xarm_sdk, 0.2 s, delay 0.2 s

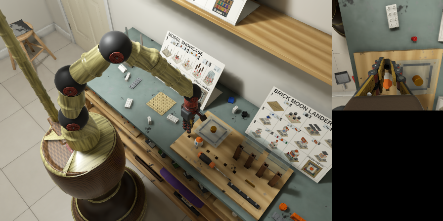R 498 -247 96, 1 -1 -100, 99 15 1, 16. Base. Camera -52 -788 1298, 35 47 -81, 79 -61 -1
arm.set_servo_cartesian([498.1, -247.4, 96.4, 179.7, 0.4, 98.9])
arm.set_gripper_position(104)
base.move(0.0, 0.0, 0.0)

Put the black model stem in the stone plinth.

arm.set_servo_cartesian([530.3, -143.6, 127.0, 180.2, 0.2, 100.0])
arm.set_gripper_position(50)
base.move(-0.1, 0.0, 0.0)
